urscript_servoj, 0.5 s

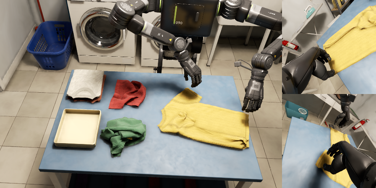R joints 109 18 -121 123 50 -37 68, 339 53 83, 0 0 -100, 49 87 0, 35, tips 15 22 124, 21 72 125, 4 72 125, -13 72 122, -28 74 109. L joints 80 73 -89 115 58 -52 43, 471 312 79, 0 0 -100, -99 17 0, 36, tips 15 -22 124, 21 -72 125, 4 -72 125, -12 -72 121, -28 -75 109. Torso joints 287. Base. Camera 1363 -101 1034, -68 -7 -73, -12 99 2
servoj([1.9069, 0.3218, -2.1070, 2.1542, 0.8733, -0.6482, 1.1822]) # right
rq_move(161) # right
set_thumb([0.015, 0.022, 0.124]) # right
set_index([0.021, 0.072, 0.125]) # right
set_middle([0.004, 0.072, 0.125]) # right
set_ring([-0.013, 0.072, 0.122]) # right
set_little([-0.028, 0.074, 0.109]) # right
servoj([1.3998, 1.2740, -1.5536, 2.0051, 1.0056, -0.9035, 0.7479]) # left
rq_move(161) # left
set_thumb([0.015, -0.022, 0.124]) # left
set_index([0.021, -0.072, 0.125]) # left
set_middle([0.004, -0.072, 0.125]) # left
set_ring([-0.012, -0.072, 0.121]) # left
set_little([-0.028, -0.075, 0.109]) # left
set_torso([0.287])
set_base([0.000, 0.000, 0.0000])

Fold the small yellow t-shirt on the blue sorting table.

servoj([1.8387, 0.2750, -2.0236, 2.2045, 0.7768, -0.9985, 1.5651]) # right
rq_move(160) # right
set_thumb([0.015, 0.021, 0.124]) # right
set_little([-0.028, 0.075, 0.109]) # right
servoj([1.4006, 1.2687, -1.5503, 2.0018, 1.0053, -0.9060, 0.7490]) # left
set_thumb([0.015, -0.021, 0.124]) # left
set_torso([0.283])
set_base([0.000, 0.000, 0.0003])
